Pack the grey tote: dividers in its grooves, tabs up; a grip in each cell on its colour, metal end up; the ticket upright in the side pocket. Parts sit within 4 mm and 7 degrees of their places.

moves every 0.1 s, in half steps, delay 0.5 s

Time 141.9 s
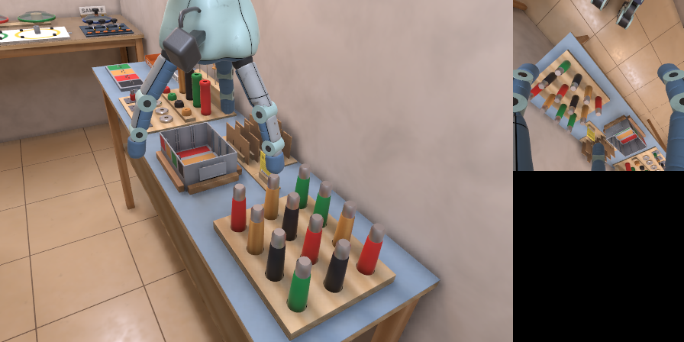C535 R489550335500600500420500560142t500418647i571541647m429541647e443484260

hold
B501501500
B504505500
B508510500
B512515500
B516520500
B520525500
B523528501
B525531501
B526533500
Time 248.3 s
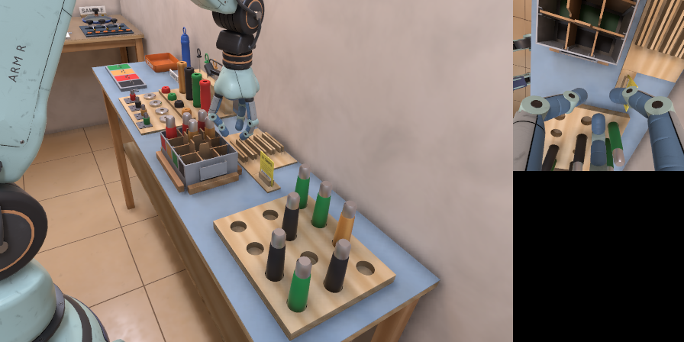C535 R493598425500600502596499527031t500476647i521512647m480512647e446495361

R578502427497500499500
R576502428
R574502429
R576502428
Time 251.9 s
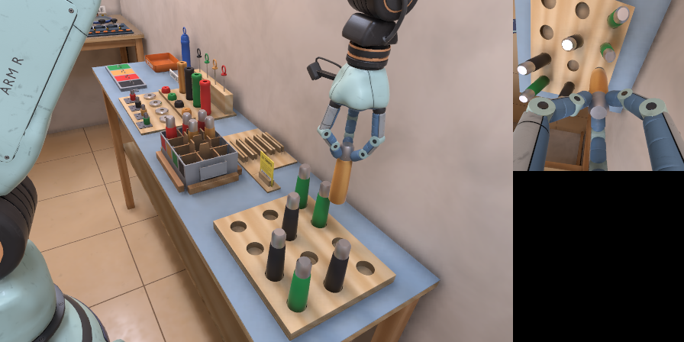C535 R540579381501600500596499527018t500483646i515509646m485508646e461497350

R417512566
R417514566
R418514568
R417512566
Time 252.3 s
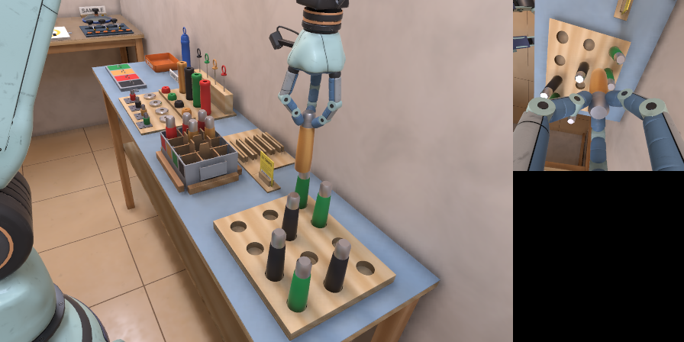C535 R523572394501600500596499527018t500483646i515509646m485508646e450492350

R415512566
R415514566
R417514566
R417514566
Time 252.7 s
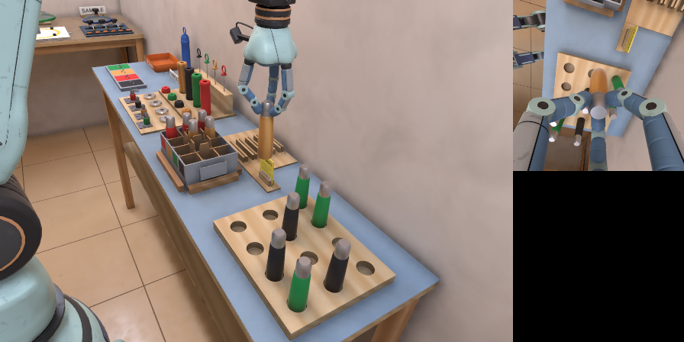C535 R505574408501600500596499527018t500483646i515509646m485508646e443490350

R418514568
R418514568
R419516565i478486485m523489486
R419516563
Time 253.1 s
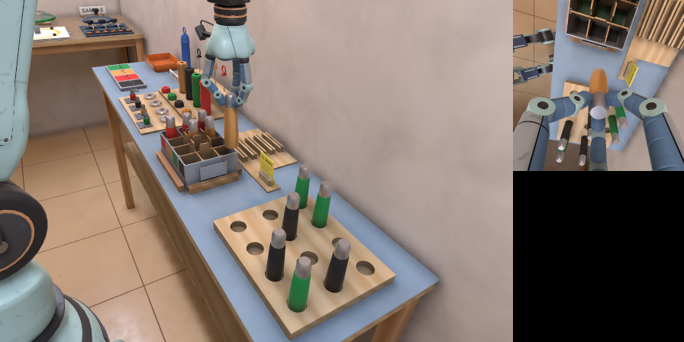C535 R486577422501600500596499527018t500483646i515509646m485508646e439490352

R425516559
R446516545
R467516527
R487508511
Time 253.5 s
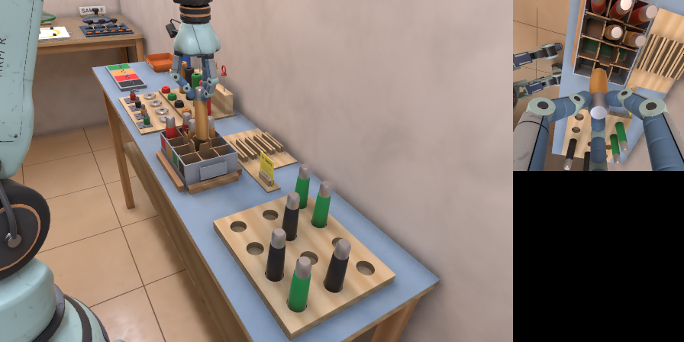C535 R468580436501600500596499527018t500483646i515509646m485508646e437491358

R496502501
R500500500
hold
R500504500501500502500
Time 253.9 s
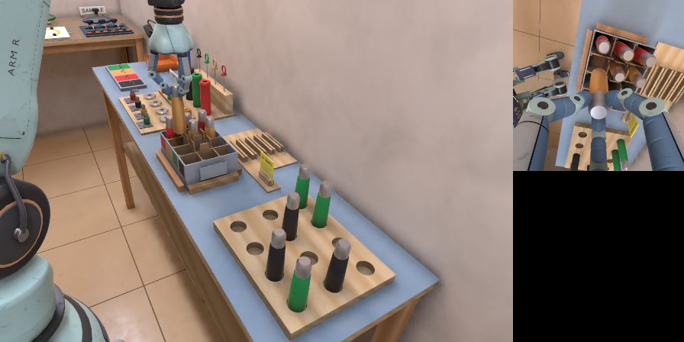C535 R454584447501600500596499527018t500483646i515509646m486508646e435494365

R499524498
R499548498501500504500
R500574500
R500588500
